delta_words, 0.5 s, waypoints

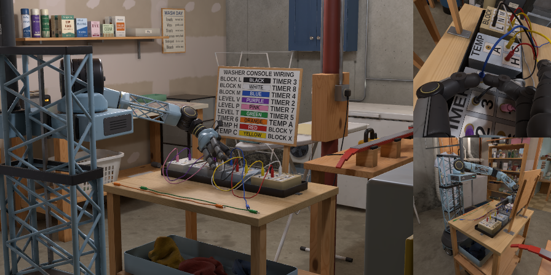R 93 522 2561, 67 59 -45, -49 -11 -86, 4, tips 0 -16 158, 30 108 170, 0 12 162, -30 104 172. Base. Camera 607, 0 16 99, 100 1 0

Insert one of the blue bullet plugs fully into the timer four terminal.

R right 7 up 17 near 8 tipaway 1 tipright 1 open 1t500502500i500517487m500502498r500521484
